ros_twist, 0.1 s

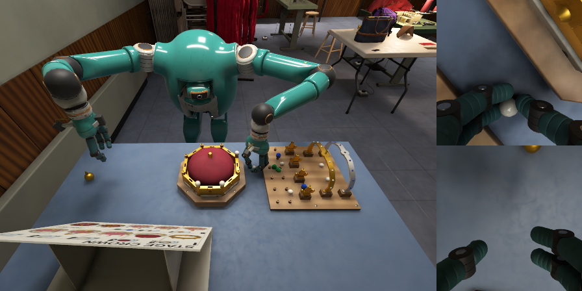R 576 -236 970, -1 -1 -100, -94 -34 1, 40, tips 0 -29 146, 12 28 147, -12 28 147. L 487 269 818, 12 -3 -99, -59 -80 -5, 6, tips 0 14 145, 12 -4 145, -12 -14 147. Base. Camera 993 180 1421, -72 -7 -70, -8 100 -2

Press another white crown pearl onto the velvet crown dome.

right_twist: {linear: {x: 0.000, y: 0.000, z: 0.000}, angular: {x: 0.00, y: 0.00, z: 0.00}}
right_gripper: {position: 0.040}
right_thumb: {thumb_x: 0.000, thumb_y: 0.000, thumb_z: 0.000}
right_index: {index_x: 0.000, index_y: 0.000, index_z: 0.000}
right_middle: {middle_x: 0.000, middle_y: 0.000, middle_z: 0.000}
left_twist: {linear: {x: -0.001, y: 0.012, z: 0.006}, angular: {x: -0.11, y: -0.63, z: 0.00}}
left_gripper: {position: 0.000}
left_thumb: {thumb_x: 0.000, thumb_y: 0.000, thumb_z: 0.000}
left_index: {index_x: 0.000, index_y: 0.000, index_z: 0.000}
left_middle: {middle_x: 0.000, middle_y: 0.000, middle_z: 0.000}
cmd_vel: {linear: {x: 0.000, y: 0.000}, angular: {z: 0.00}}
